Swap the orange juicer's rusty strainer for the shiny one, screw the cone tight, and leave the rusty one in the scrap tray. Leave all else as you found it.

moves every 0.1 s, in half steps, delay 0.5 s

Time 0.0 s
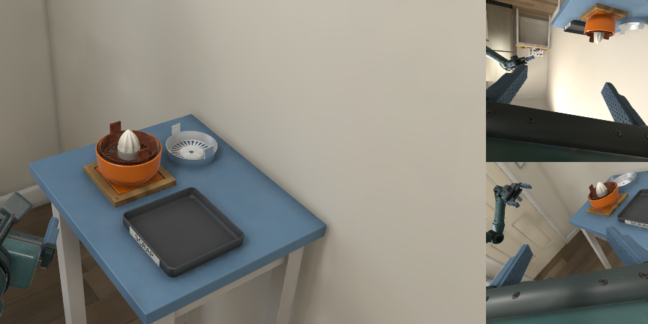C535 R433630403487527595595530505110e379655333 L372630517578530445560486579110e276655512

hold
B504498498
B513492494
B525484489
B536477483
B544472479
B549468477
B550467476
B548469477
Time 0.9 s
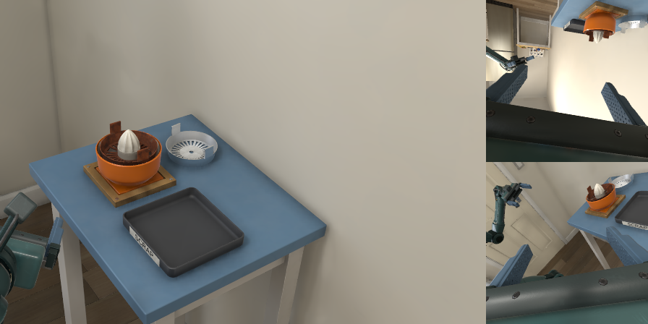C535 R436629403488527596595530504110e381655334 L376630518578530444561486578110e279656513

B543472479
B535478483
B524485488
B511493494
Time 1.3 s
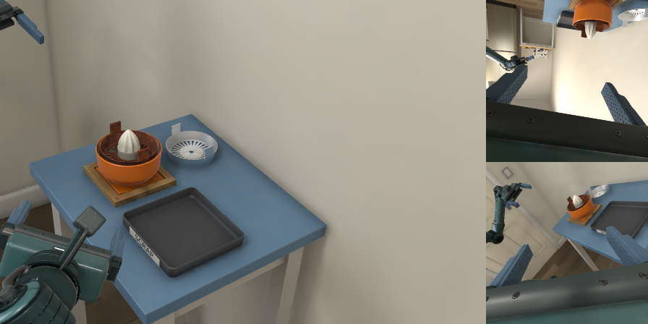C535 R458630400494527596595530498110e397655334 L405630518574530440566486574110e306656520

hold
hold
hold
hold
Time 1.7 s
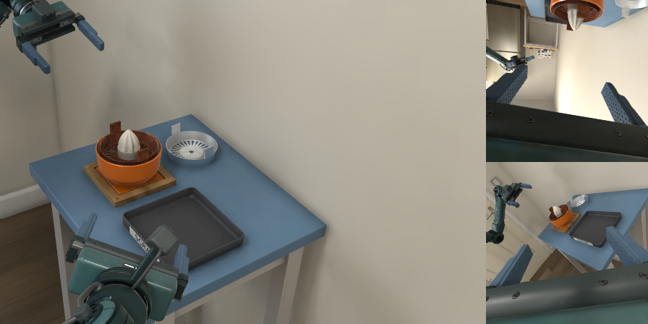C535 R478630396500527596595530492110e414655334 L432631517570530435570487570110e335655525

hold
hold
L515510493508502506460
L531520488515502513460
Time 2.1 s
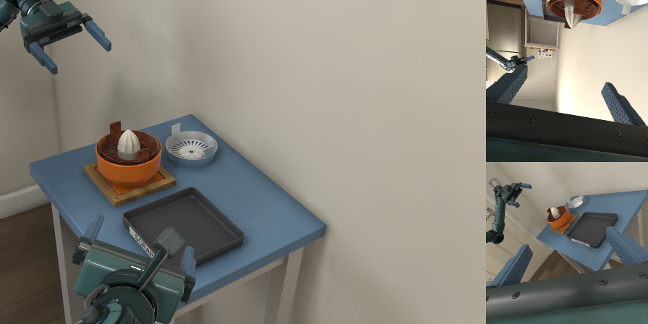C535 R479630396500527596595530492110e416655334 L434630517570530435571486569110e339655526

L544524483522504518460
L548528481525506520464
L550528479526506521500
L548528478526504521500
L544524477526504521500
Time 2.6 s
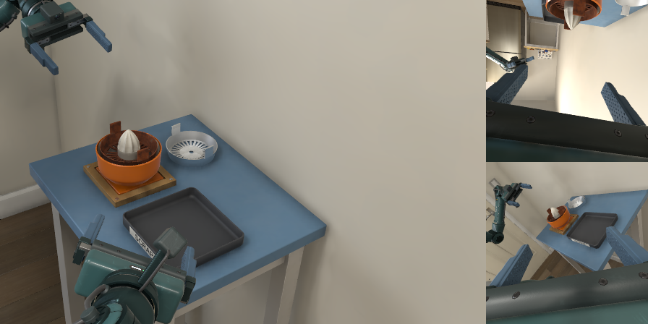C535 R479630396500527596595530491110e416655334 L435631517569532435571486569105e340655526

L540520475528506523500
L535516476528506523500
L530514475528504523500
L525510476526504521500
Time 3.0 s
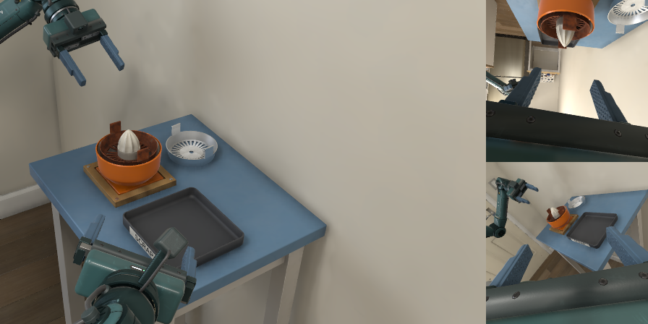C535 R479630396500527596595530491110e416655334 L445637512560553440576486563069e351649531

L519506477526506521500
L514502478526506521500
L511498478528504523500
L507496480528504523500e551444495
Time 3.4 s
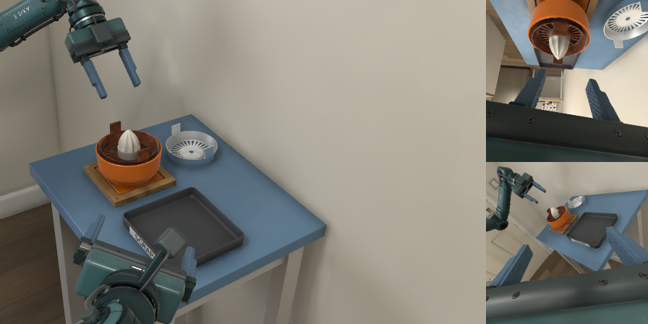C535 R479630396500527596595530491110e416655334 L454642507547573451581487557060e364642533

L503494482525506523500e546436498
L500492486525506523500e542434496
L498492486526506521500e540436492
L495502489525504520500e535446488
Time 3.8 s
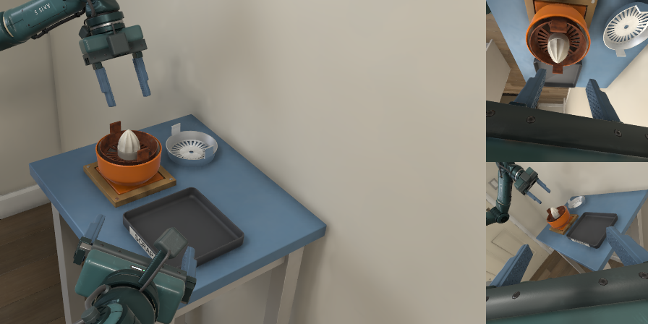C535 R479630396500527596595530491110e416655334 L459643502532588465585490552060e377633532

L496516492522504518500e525460489
L496530495513504512500e513474495
L498538499508502506500e504484501
L498526503e497494505
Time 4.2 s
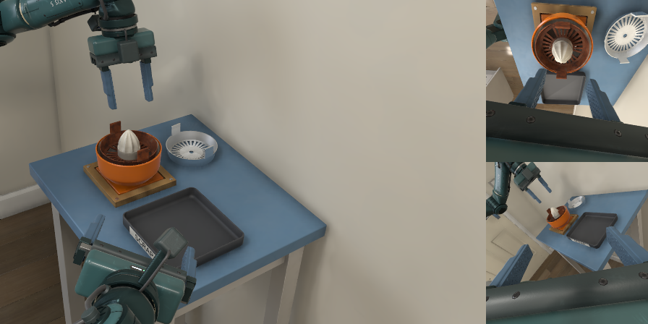C535 R479630396500527596595530491110e416655334 L460642498513598486589495546060e389617530

L499510502
L500502500500500500500
L501500498
L501502498500500500497
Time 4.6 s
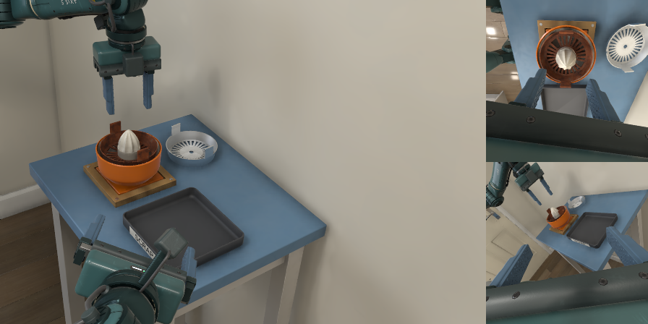C535 R479630396500527596595530491110e416655334 L459645496502600498590499543060e393611529

L500522497500500500497e498498503
L500546497499500502500e495504504
L498552499e496510502
L498548499
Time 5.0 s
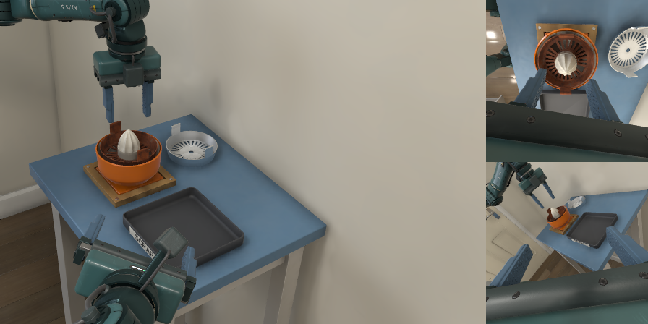C535 R479630396500527596595530491110e416655334 L459648497501600500590499544060e393611529

L498544499
L500544500
L500540500
L500534500
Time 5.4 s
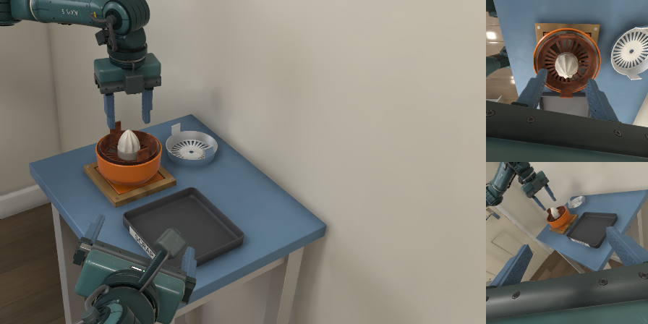C535 R479630396500527596595530491110e416655334 L459655496500600500590500544057e392611529

L500520500
hold
hold
L500498500500500500460
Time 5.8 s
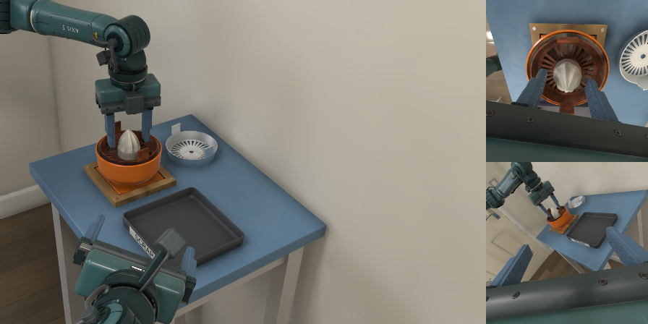C535 R479630396500527596595530491110e416655334 L459664496500600500590500544057e391616529

L500500500500500500460
L500500500500500500460
L500500500500500500460
L500500500500500500490
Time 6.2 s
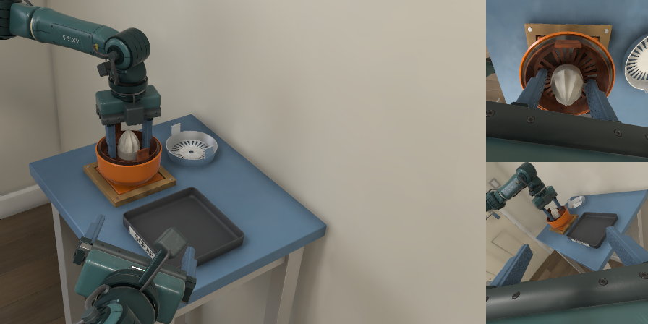C535 R479630396500527596595530491110e416655334 L459668496500600500590500544057e391617529

L500500500500500500490
L500500500500500500490
hold
hold
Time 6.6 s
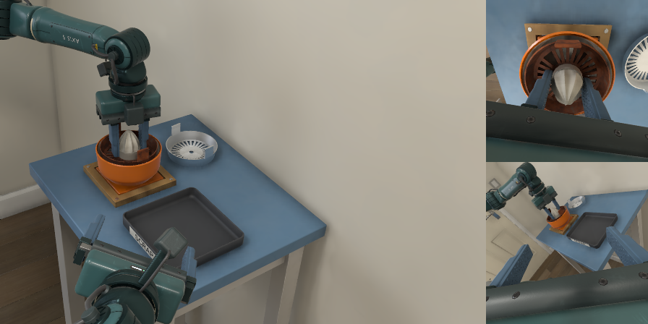C535 R479630396500527596595530491110e416655334 L459668496500600500590500544042e391617529

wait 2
L500500500500458500500
L500498500502414501500
L500498500502396501500
L500498500502396501500
L500498500502396501500
L500498500502396501500e499520492
L498498499502396501500
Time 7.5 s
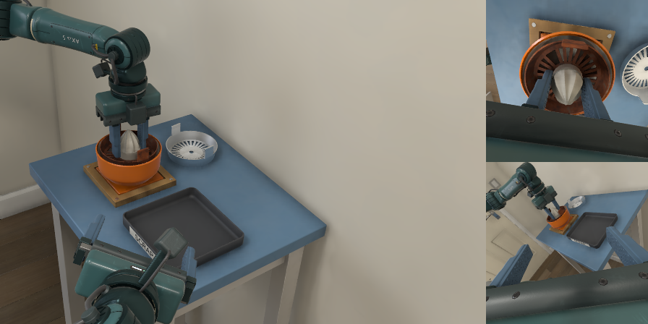C535 R479630396500527596595530491110e416655334 L459668496500600500579500561042e391617529

L498496499502396501500
L498496499502396501500
L500496497502396501500
L500496497502396501500
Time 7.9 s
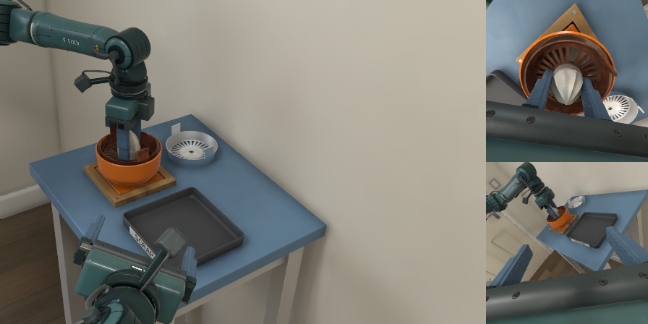C535 R479630396500527596595530491110e416655334 L459668496500600500514500599042e391620528

L500496497502396501500
L500494497500396503500e505498496
L500494497500396503500
L501494498500394503500e506490499
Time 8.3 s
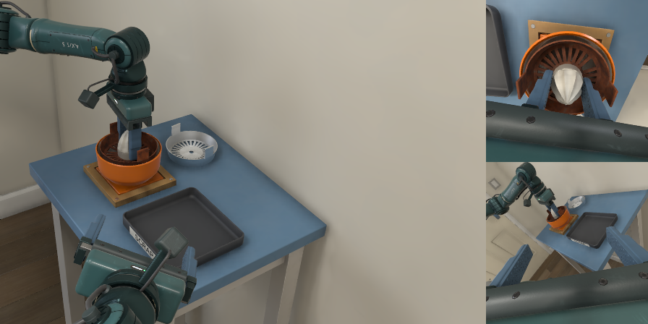C535 R479630396500527596595530491110e416655334 L459668496500600499441501581042e390624526

L501494498500394503500
L501494498500394503500
L503494500500402503500
L503494500499440502500
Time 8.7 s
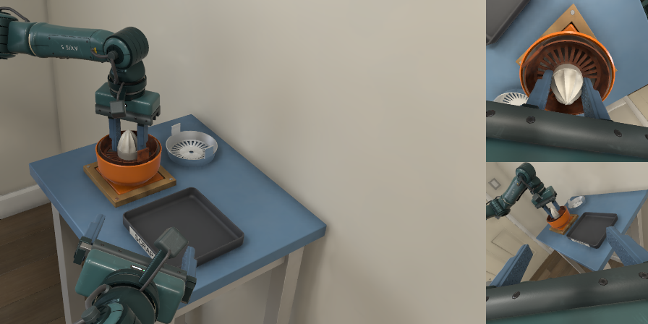C535 R479630396500527596595530491110e416655334 L458668496501600500401501516042e390626525

L503494500497478500500
hold
hold
L500500500500500500500
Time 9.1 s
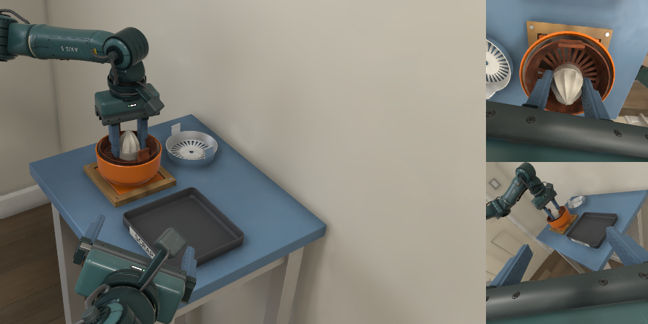C535 R479630396500527596595530491110e416655334 L458668496500600501418501443042e390627525

hold
hold
hold
L500500500500500500512
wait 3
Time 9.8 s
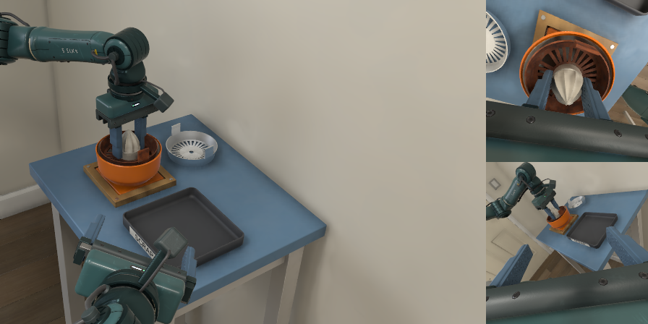C535 R479630396500527596595530491110e416655334 L458668496500600501430500429042e390628524

L500500500497518500500
L500496500497560500500
L502494501500594500500
L501498498500608500500
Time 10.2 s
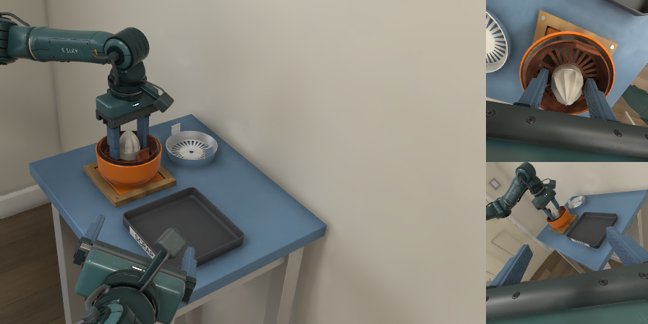C535 R479630396500527596595530491110e416655334 L458668496500600501430501428054e390628524

L500500500498610499500
L500500500498610499500
L500500500500608500500
L500502500500608500500
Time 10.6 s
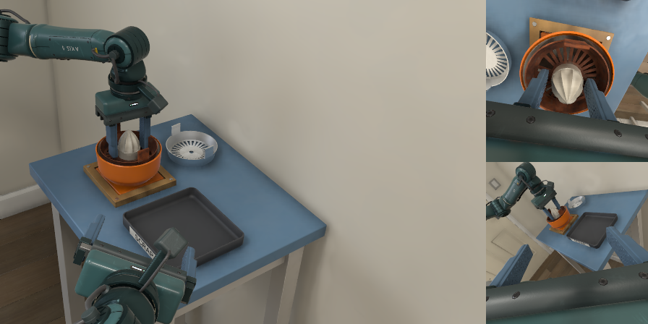C535 R479630396500527596595530491110e416655334 L458667496500600500408500460054e390626525

L500500500498610499500
L500500500498610499500
L500500500500610500500
L500500500500610500500
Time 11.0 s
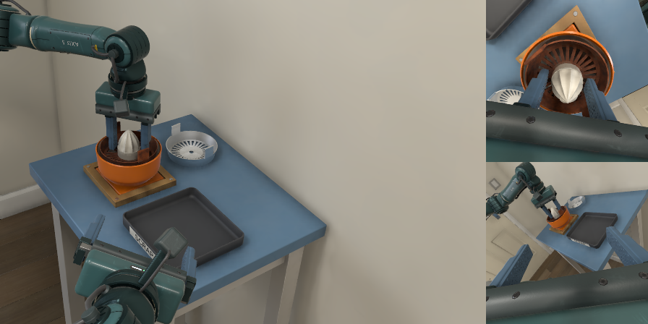C535 R479630396500527596595530491110e416655334 L458667496500600500405500530054e390622527

L500500500500610500500
L500500500498608499500
L500500500497608500500
L499500502500610500500
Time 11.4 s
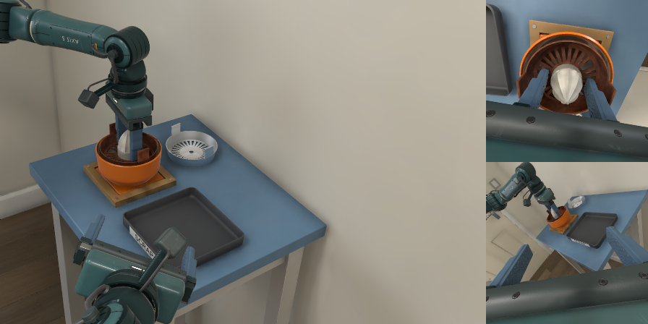C535 R479630396500527596595530491110e416655334 L459667496500600500465500594054e391618528

L500500500500610500500
L500502500498610499500
L500500500498610499500
L500500500500610500500
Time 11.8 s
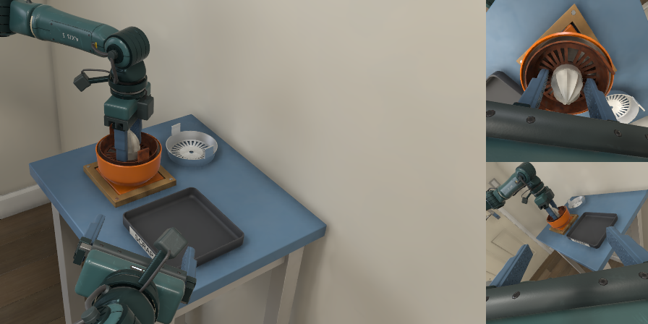C535 R479630396500527596595530491110e416655334 L458667496500600500535500594054e391615529

L500500500500608500500
L500500500499608502500
L500500500497610500500
L500500500498610499500
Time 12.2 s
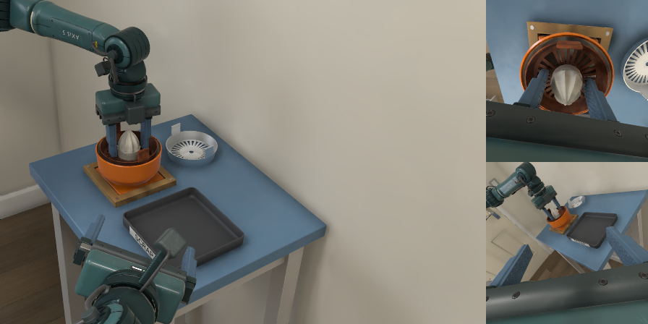C535 R479630396500527596595530491110e416655334 L459667496500600500592500539054e391613530

L499502502498610499500
L498502499500610500500
L500500500500610500500
L501500498498610499500
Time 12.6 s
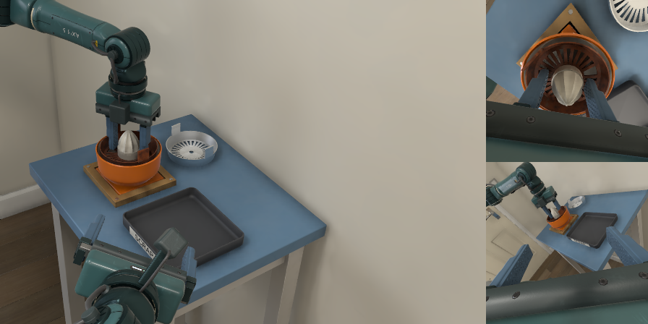C535 R479630396500527596595530491110e416655334 L458667496499600500592501460054e392610530

L500500500498592499500
L500500500500552500500
L500500500
hold
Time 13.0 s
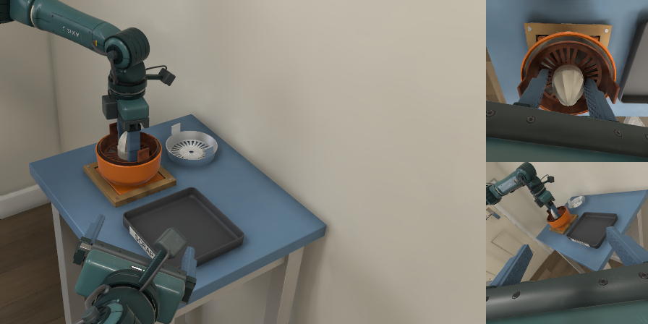C535 R479630396500527596595530491110e416655334 L458668496500600500524500403054e392608530

L500500500500500500460
L500500500500500500460
L500500500500500500460
L500500500500498500460
